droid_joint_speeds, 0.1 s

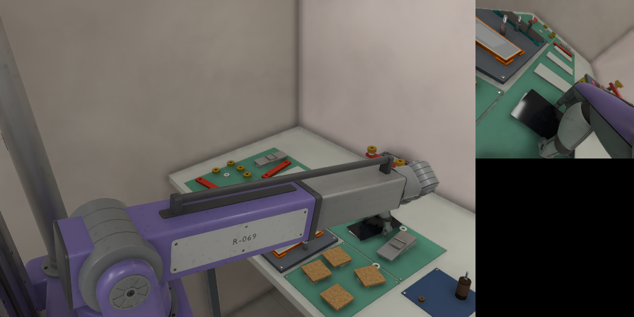R joints -11 79 221 38 -78 -92, 704 235 14, 0 0 -100, -9 100 0, 37, tips 15 6 122, 15 81 123, 7 35 83, -9 30 75, -18 32 67. Torso joints 703. Base. Camera 96 -514 766, 26 83 -50, 94 -34 -7

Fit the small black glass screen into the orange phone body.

[0.00, 0.01, -0.001, 0.00, -0.01, 0.01, 0.64, 0.000, 0.000, 0.000, 0.000, 0.000, 0.000, 0.000, 0.000, 0.000, 0.000, 0.000, 0.000, 0.000, 0.000, 0.000, 0.000, 0.000, 0.000, 0.00]
